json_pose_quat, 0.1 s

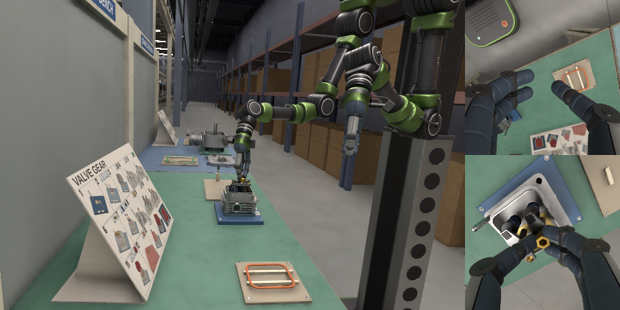R 567 11 152, -2 -2 -100, -47 -88 3, 6, tips 0 -14 146, 12 8 147, -12 9 146. L 360 382 319, 0 0 -100, 50 87 0, 20, tips 0 19 145, 12 -18 146, -12 -18 147. Base. Camera 756 1094 437, -14 -97 -19, -99 13 6
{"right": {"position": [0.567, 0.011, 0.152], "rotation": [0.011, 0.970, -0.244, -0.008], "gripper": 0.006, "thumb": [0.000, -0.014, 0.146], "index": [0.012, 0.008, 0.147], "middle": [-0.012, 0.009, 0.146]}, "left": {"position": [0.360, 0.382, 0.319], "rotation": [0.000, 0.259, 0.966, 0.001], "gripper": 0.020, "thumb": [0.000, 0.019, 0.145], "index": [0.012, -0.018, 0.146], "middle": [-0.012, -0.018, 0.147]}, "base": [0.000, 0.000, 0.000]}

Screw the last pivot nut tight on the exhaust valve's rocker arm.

{"right": {"position": [0.569, 0.012, 0.153], "rotation": [0.001, 0.906, -0.424, 0.001], "gripper": 0.000, "thumb": [0.000, -0.006, 0.143], "index": [0.012, 0.005, 0.145], "middle": [-0.012, 0.005, 0.145]}, "left": {"position": [0.359, 0.382, 0.320], "rotation": [0.001, 0.259, 0.966, 0.002], "thumb": [0.000, 0.019, 0.146]}}
